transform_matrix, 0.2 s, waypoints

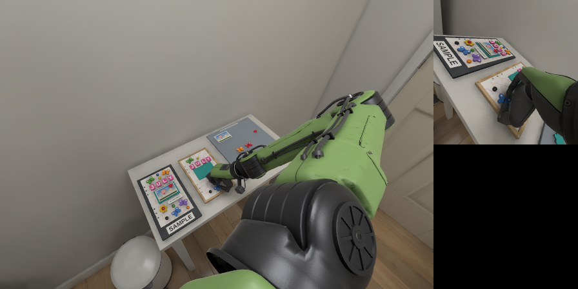R 319 -347 7, 0 8 -100, 99 12 1, 11, tips 17 28 107, 17 66 108, 7 44 73, -10 40 65. Base. Head -51 48. Camera 99 -62 660, 42 -52 -75, -78 -63 0
matrix: -0.123 0.992 0.004 0.319 0.989 0.122 0.082 -0.347 0.080 0.014 -0.997 0.007; gripper: 0.011; thumb: 0.017 0.028 0.107; index: 0.017 0.066 0.108; middle: 0.007 0.044 0.073; ring: -0.010 0.040 0.065
base: 0.000 0.000 0.000
head: -0.893 0.841

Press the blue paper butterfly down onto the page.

matrix: -0.017 0.996 -0.087 0.309 0.998 0.022 0.058 -0.347 0.060 -0.086 -0.995 0.011; gripper: 0.012; middle: 0.006 0.044 0.074
head: -0.891 0.841
